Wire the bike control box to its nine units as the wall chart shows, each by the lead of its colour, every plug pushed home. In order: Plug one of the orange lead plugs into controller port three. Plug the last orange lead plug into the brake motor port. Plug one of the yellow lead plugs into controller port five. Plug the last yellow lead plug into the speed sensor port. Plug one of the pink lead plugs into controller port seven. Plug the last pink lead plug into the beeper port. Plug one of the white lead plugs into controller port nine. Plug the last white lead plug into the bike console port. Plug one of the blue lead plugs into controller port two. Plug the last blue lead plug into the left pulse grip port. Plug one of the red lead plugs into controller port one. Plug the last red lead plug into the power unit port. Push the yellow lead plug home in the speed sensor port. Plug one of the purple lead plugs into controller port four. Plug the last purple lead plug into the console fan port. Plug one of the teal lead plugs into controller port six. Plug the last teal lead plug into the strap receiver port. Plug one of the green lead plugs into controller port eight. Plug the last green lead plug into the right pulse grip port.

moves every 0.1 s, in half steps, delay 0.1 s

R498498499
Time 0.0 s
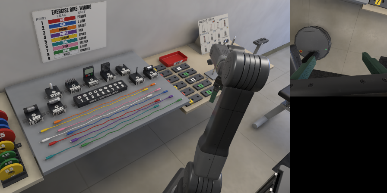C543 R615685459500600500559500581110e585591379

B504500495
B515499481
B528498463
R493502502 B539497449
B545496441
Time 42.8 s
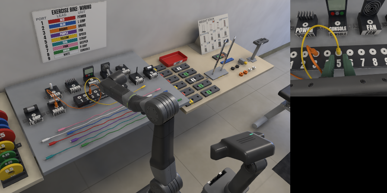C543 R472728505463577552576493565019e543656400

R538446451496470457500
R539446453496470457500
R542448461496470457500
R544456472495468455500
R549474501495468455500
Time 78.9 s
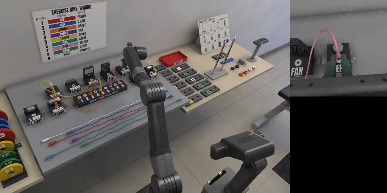C543 R498732571463577552581499559011e536682449

R499512497
R499512497502500501500
R499512497
R499510497
R499510497
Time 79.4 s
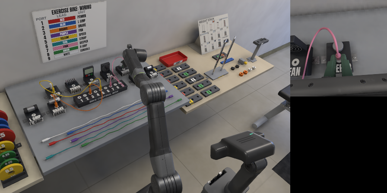C543 R498735571462576553581499559011e536682449

hold
hold
hold
R499508497
R499516497
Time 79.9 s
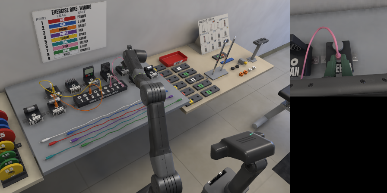C543 R498736571462576553581499559011e536682449

R499522497
R499524497
R498524499
hold
R499506497
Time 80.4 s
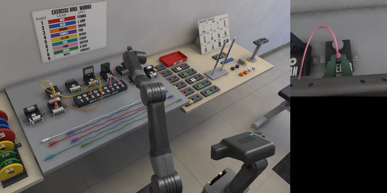C543 R498738571462575554581499559011e536682449

R499498497
R499496497
hold
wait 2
R499496497500500500510
R499496497500500500508
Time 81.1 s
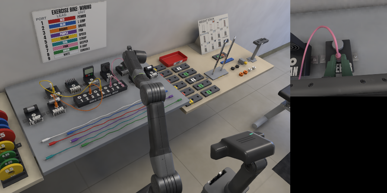C543 R498738571462576553581499559011e536682449

hold
hold
R502496496
R505490493
R510482487500498500500
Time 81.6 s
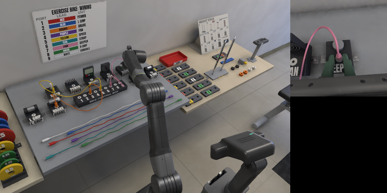C543 R498737571462576552581499559019e536682449

R515466478499494493500
R518452471497490486500
R522442468497482475500
R524438467495476465500
R524436469494472461500
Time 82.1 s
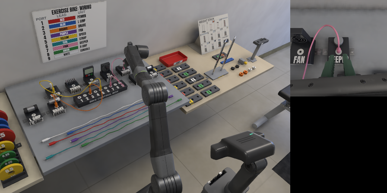C543 R503726565468582547573489568019e537679445

R524438469493472458500
R525448465493472458500
R526460459493470458500
R530482447494470457500
R532504437494470457500
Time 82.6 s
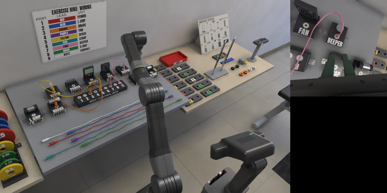C543 R510712555492593536543470585019e534679444

R532514431493470458500
R533520429493470458500
R533522429494472457500
R534520432494472457500
R534520434493470458500
